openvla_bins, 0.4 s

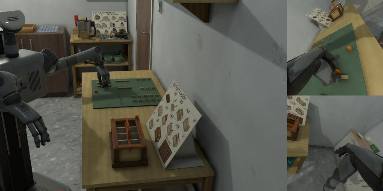R -400 146 1152, -2 91 40, 87 22 -44, 96, tips 17 -13 122, 29 106 123, 6 107 125, -18 107 121. L -292 -79 2266, -2 91 40, -63 -32 71, 30, tips 17 -23 124, 26 -70 125, 6 -70 125, -13 -40 66. Base. Camera 879, 2 -91 -40

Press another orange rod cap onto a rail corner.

128 128 128 128 128 128 255 128 128 128 128 128 128 128 128 128 128 128 128 128 128 128 128 128 128 17 128 124 128 127 133 128 128 133 128 128 128 128 128 128 128
